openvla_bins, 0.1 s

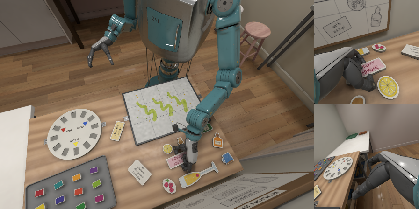R -293 -214 732, 7 99 12, -100 7 2, 96, tips 15 -12 123, 21 106 124, 4 106 125. L 95 254 638, -48 57 67, -38 -82 42, 26, tips 16 -17 107, 16 -74 108, 6 -44 74. Base. Camera 676, 2 -46 -89

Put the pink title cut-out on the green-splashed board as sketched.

128 128 128 128 128 128 255 128 128 128 128 128 128 128 128 128 128 127 127 128 128 128 28 128 126 128 128 130 128 128 128 127 128 128 128
